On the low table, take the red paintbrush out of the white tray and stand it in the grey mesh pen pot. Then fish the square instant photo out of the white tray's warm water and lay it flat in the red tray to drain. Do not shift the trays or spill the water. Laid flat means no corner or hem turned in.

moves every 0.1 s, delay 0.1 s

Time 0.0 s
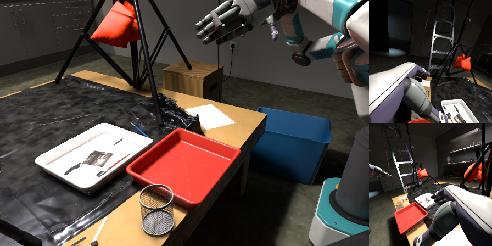C530 R574554511483564425403477502093t515490622i521603619m504605623r487605619l472601598e653590579 L517532406426561528544513589093t515510622i521397619m504395623r487394619l472398598e587532342

hold
Lm500501500
Li498500500m500515501r500508502l500502501
Li496500500m500539494r500536501l501519507
Li495500500m501558477r501558485l504543503
Lm502552465r503562465l509561482
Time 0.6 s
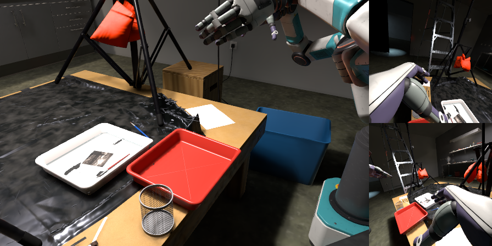C530 R574554511483564425403477502093t515490622i521603619m504605623r487605619l472601598e653590579 L517532406426561528544513589087t515510622i519397619m504421622r487415622l472408603e587532342

Lm502531470r504541461l509550468
Li499500500m501512483r503518471l507528470
Lm501504493r501503488l503508483
Lr500501495
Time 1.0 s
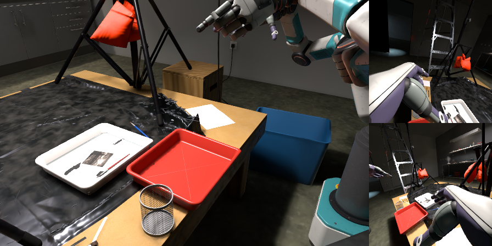C530 R574554511483564425403477502093t515490622i521603619m504605623r487605619l472601598e653590579 L517532406426561528544513589065t515510622i516397619m506463588r491468581l481467574e587532342

L494500502t500496500i500503501r500501497l501500497e498496502
L485501506t500492500i500506502r500501497e494490505
R500499500 L475503510t500490500i499509503l501500499e490480510
L465503514t500490500i499510503e483478514
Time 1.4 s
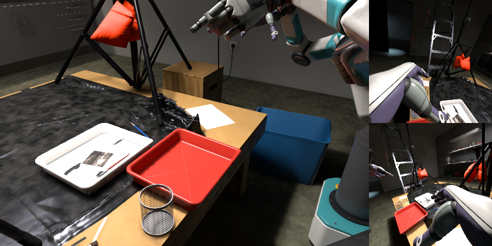C530 R574554511483564425403478502093t515490622i521603619m504605623r487605619l472601598e653590579 L512533409426561528544513589057t515505622i516401620m506464587r491468579l481467571e586530343

L459503516t500491501i500508502m500500499r500501498l501500499e474483518
L454505518t500499500i500501500m499500500r500500499l501500500e472483521
L454504518t500499500i500501500
L454503519t500494500i500509501m500500499r500500499l501500500
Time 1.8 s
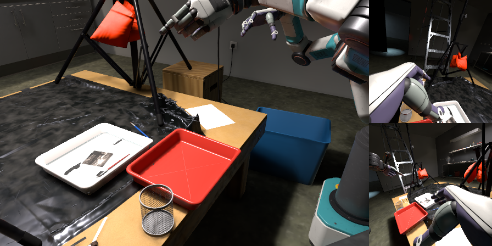C530 R574554511483564425403477503093t515490622i521603619m504605623r487605619l472601598e653590579 L491535417426562527544513589046t515497622i515408622m506464586r491469578l482468570e573518354

L457503518t501482499i501520501m501502496r500501496l501501497
L462503516t500500499i500499500m501500500r500501500l500500501
L468502512m500499502r500500501
L474501510t499510500
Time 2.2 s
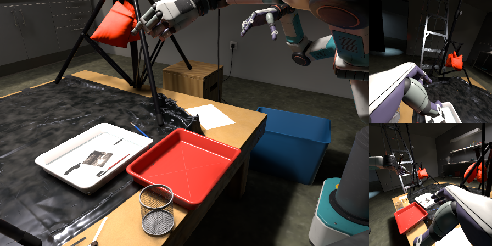C530 R574554511483564425403477503093t515490622i521603619m504605623r487605619l472601598e653590579 L476537424426562527544513589033t516489622i516417623m507465585r491469577l482468569e567511364

L484500506
hold
hold
hold
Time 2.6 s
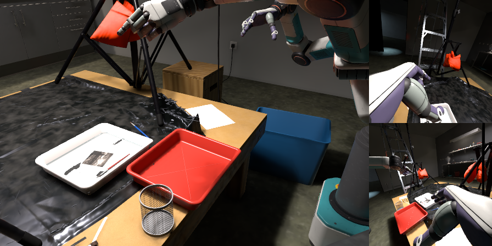C530 R574554511483564425403477502093t515490622i521603619m504605623r487605619l472601598e653590579 L470537426426561528544513589045t515496622i515409622m506463587r491469579l482468571e563508369

L500500500
hold
hold
L501500500501500500500
L501502501503501499500
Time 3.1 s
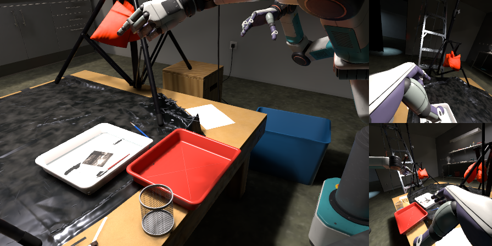C530 R574554511483564425403478502093t515490622i521603619m504605623r487605619l472601598e653590579 L470537427426561528544513589045t515496622i515409622m506463587r491469579l482468571e563508369

L500505501505501497500
L500507502507501496500e500503497
L501510504510502495500e501503496
L502511505513503493500e502506494
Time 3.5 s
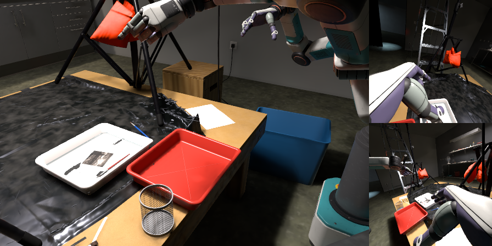C530 R574554511483564425403477502093t515490622i521603619m504605623r487605619l472601598e653590579 L470540428429562535546503589045t515496622i515409622m506463587r491469579l482468571e563510367

L502512507516503492500e501508493
L502512510518503492500e501509492
L503511512521503491500e501510492
L504510514524504490500e501513490
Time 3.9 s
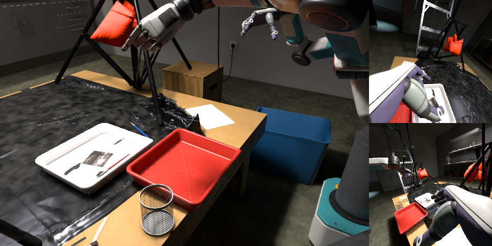C530 R574554511483564425403477502093t515490622i521603619m504605623r487605619l472601598e653590579 L472546432439559553548475584045t515496622i515409622m506463587r491469579l482468571e564514364

L504506517528504490500e502514489
L505501519531503491500e502514490
L504497519533502490500e501517490
L503488519536502490500e501518489
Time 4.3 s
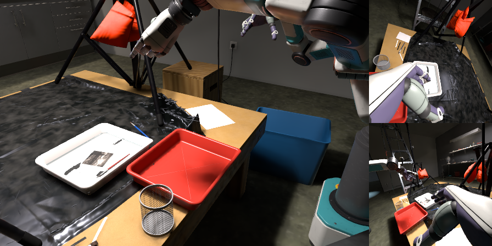C530 R574554511483564425403478502093t515490622i521603619m504605623r487605619l472601598e653590579 L474548440449542575546439565045t515496622i515409622m506463587r491469579l482468571e564518361

L502481517539501491500e501520489
L499475513541499491500e501521490
L495470507543498490500e500523491
L491463500545496490500e500524491
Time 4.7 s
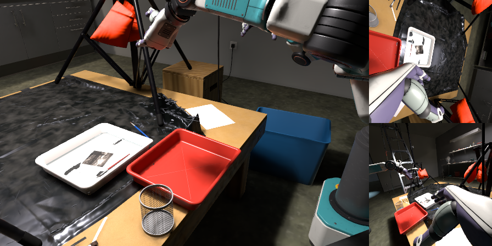C530 R574554511483564425403478502093t515490622i521603619m504605623r487605619l472601598e652590579 L474537448453494588531406511045t515496622i515409622m506463587r491469579l482468571e564529355

L487460490547494490500e499525492
L483461480548492490500e499526493
L478464469549490489500e499528494
L474470458549489487500e498528496
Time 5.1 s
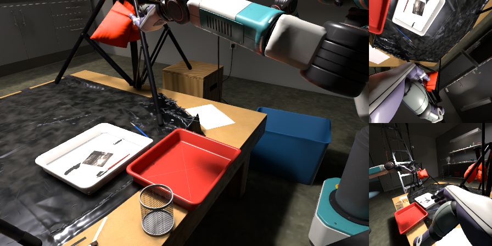C530 R574554511483564425403477502093t515490622i521603619m504605623r487605619l472601598e653590579 L466518441439448560517418446045t515496622i515409622m506463587r491469579l482468571e564540353

L471479449549488486500e497528498
L469492443549486484500
L468507439548485481500
L469521438547485480500e497528502
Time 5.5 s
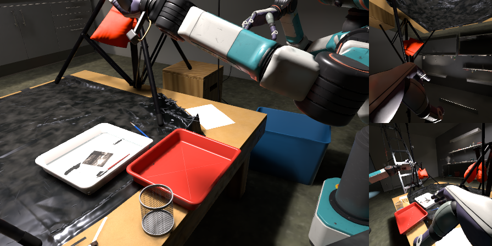C530 R574554511483564425403478502093t515490622i521603619m504605623r487605619l472601598e653590579 L451511416418443501518471406045t515496622i515409622m506463587r491469579l482468571e563551352

L472537441545485477500e496528503
L476551449543485475500e495527505
L481562459541486473500e496527506
L487570470539488471500e494525508
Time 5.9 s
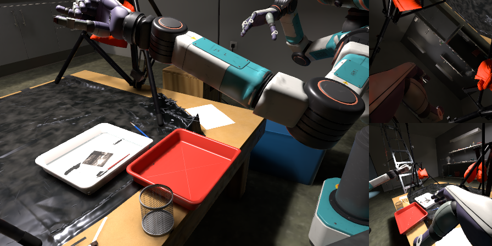C530 R574554511483564425403478502093t515490622i521603619m504605623r487605619l472601598e653590579 L439531390410493457540525412045t515496622i515409622m506463587r491469579l482468571e561563354

L493577480538489469500e494524509
L496582486536488469500e491528514
L494577487528488472500e487529520
L491567492520490476500e483525525
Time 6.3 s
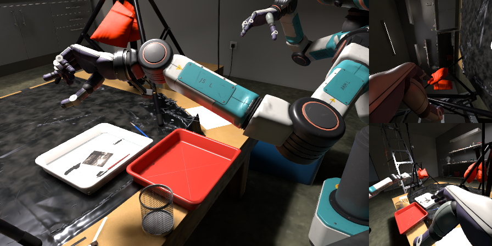C530 R574554511483564425403477502093t515490622i521603619m504605623r487605619l472601598e653590579 L436564382427551455567541437045t515496622i515409622m506463587r491469579l482468571e559572358

L492556502515493479500e481521528
L494549514513496481500e481518530
L495544524512499483500e481513531
L497538531511501484500e482508530
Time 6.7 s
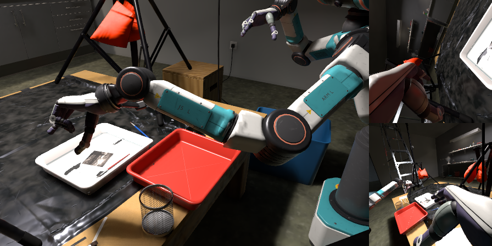C530 R574554511483564425403478503093t515490622i521603619m504605623r487605619l472601598e653590579 L433595385458585468586526455045t515496622i515409622m506463587r491469579l482468571e549583374

L499531536510503485500e481505530
L500525539508505486500
L502518539507505487500
L503512537507505489500
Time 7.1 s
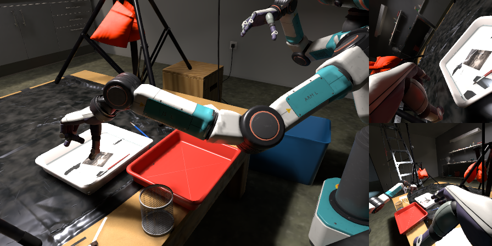C530 R574554511483564425403478503093t515490622i521603619m504605623r487605619l472601598e653590579 L434608402478596482588512453045t515496622i515409622m506463587r491469579l482468571e542584387

L503509535506506491500
L503506532505505492500
L504503527504504493500
L504502522503504495500
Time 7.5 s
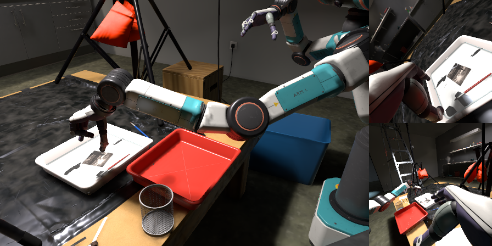C530 R574554511483564425403477502093t515490622i521603619m504605623r487605619l472601598e653590579 L436612417491599491585503447045t515496622i515409622m506463587r491469579l482468571e538582396

L503500517502504496500
L502500512501502497500
L501499506501501499500
hold
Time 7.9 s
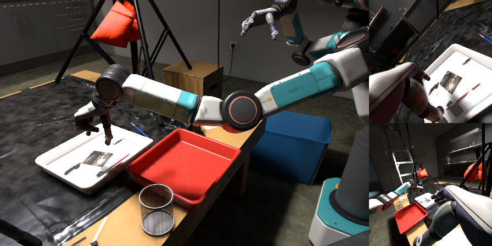C530 R574554511483564425403478502093t515490622i521603619m504605623r487605619l472601598e653590579 L437613424496600494582500443045t515496622i515409622m506463587r491469579l482468571e536581399

hold
hold
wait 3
R501501500
R500506500e501504502 L501506500500500499500e499507501
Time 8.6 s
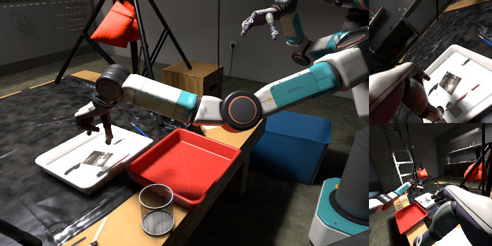C530 R574554511483564425403478502093t515490622i521603619m504605623r487605619l472601598e653590579 L437613424496600494582500443045t515496622i515409622m506463587r491469579l482468571e536581399

R499512500e500509504 L500513500e498518503
R499513500e498511505 L500515501e498523504
R501506500e498507504 L500505500e499516503
R503499499e500501502 L501497499500500501500e500506501
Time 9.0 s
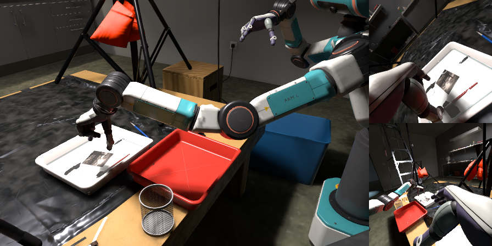C530 R574559511483564425403478502093t515490622i521603619m504605623r487605619l472601598e652594581 L438618424497600494582499443045t515496622i515409622m506463587r491469579l482468571e535589401

hold
hold
L500501500
hold
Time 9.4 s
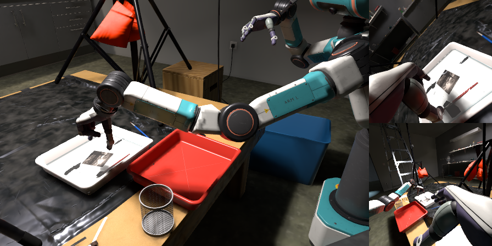C530 R575559510483564425403477502093t515490622i521603619m504605623r487605619l472601598e653594581 L438618424496600494582500443045t515496622i515409622m506463587r491469579l482468571e536589401

L499503500
L496512500500499500500
L494520500
L494524500500499500500
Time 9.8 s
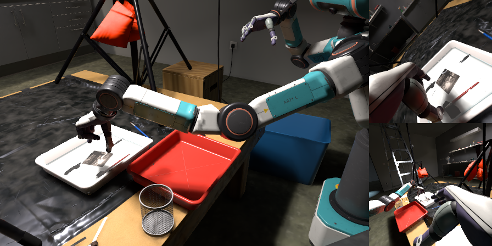C530 R575559510483564425403478502093t515490622i521603619m504605623r487605619l472601598e653594581 L436621424496600494583500444045t515496622i515409622m506463587r491469579l482468571e536589402

L495523501
L496519500500499500500
R500499500 L498516500
L499516500
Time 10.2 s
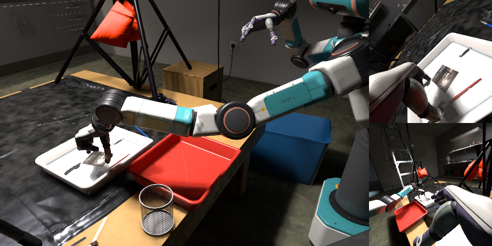C530 R575559511483564425403477502093t515490622i521603619m504605623r487605619l472601598e653594581 L434632424497600494583500445045t515496622i515409622m506463587r491469579l482468571e535590405

L500517500
L500516500
L501514500
L501512500
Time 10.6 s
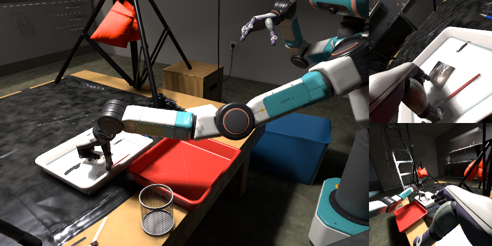C530 R574559511483564425403478502093t515490622i521603619m504605623r487605619l472601598e653594581 L434639424497600494583500445045t515496622i515409622m506463587r491469579l482468571e535591407

L500508500
hold
hold
hold
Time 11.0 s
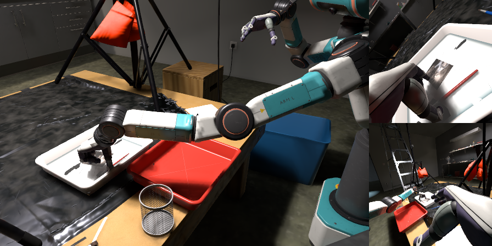C530 R574559511483564425403477502093t515490622i521603619m504605623r487605619l472601598e653594581 L434641424497600494583500445045t515496622i515409622m506463587r491469579l482468571e535592407

hold
hold
hold
hold
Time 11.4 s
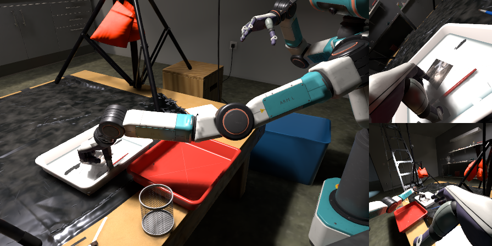C530 R574559511483564425403478502093t515490622i521603619m504605623r487605619l472601598e653594581 L434641424497600494583500445045t515496622i515409622m506463587r491469579l482468571e535592407

hold
hold
hold
hold
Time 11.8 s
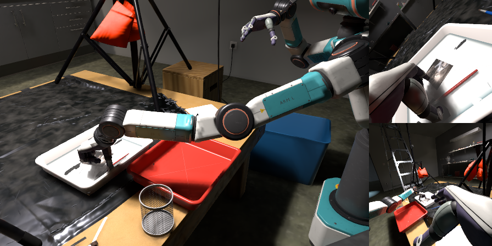C530 R574559511483564425403478502093t515490622i521603619m504605623r487605619l472601598e653594581 L434641424497600494583500445045t515496622i515409622m506463587r491469579l482468571e535592407

hold
hold
hold
L500501500t501497496i500503495
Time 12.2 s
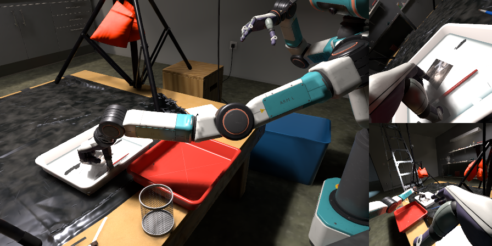C530 R574559511483564425403478502093t515490622i521603619m504605623r487605619l472601598e653594581 L434641424497600494583500445045t515496622i515409622m506463587r491469579l482468571e535592407

L500503500t500492489i500507490
L501504500t501488486i501510485
L500503499t501489488i501510486
L500503499t501491492i501510492
